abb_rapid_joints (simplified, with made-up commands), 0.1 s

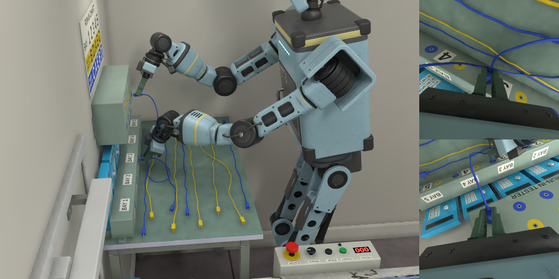R joints 61 1 -9 81 18 -102 18, 627 -160 277, 46 23 -86, -1 97 25, 11. L joints 54 -12 -34 47 16 -58 38, 612 -57 48, 46 -30 -84, -1 94 -34, 11. Torso joints 511. Base. Camera 489 1644 982, -6 -89 -46, -100 8 -2
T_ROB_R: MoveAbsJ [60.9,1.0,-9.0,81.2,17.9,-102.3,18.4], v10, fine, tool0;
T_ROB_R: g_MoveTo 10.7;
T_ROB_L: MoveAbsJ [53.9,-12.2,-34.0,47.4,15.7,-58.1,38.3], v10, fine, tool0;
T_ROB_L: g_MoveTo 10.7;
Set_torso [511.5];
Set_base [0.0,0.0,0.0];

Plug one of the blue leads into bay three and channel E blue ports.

T_ROB_R: MoveAbsJ [61.2,1.0,-9.1,80.3,17.8,-101.5,18.3], v40, fine, tool0;
T_ROB_R: g_MoveTo 0.0;
T_ROB_L: MoveAbsJ [54.6,-12.5,-33.8,45.7,15.9,-57.1,37.9], v80, fine, tool0;
T_ROB_L: g_MoveTo 0.0;
Set_base [0.0,-0.1,0.0];
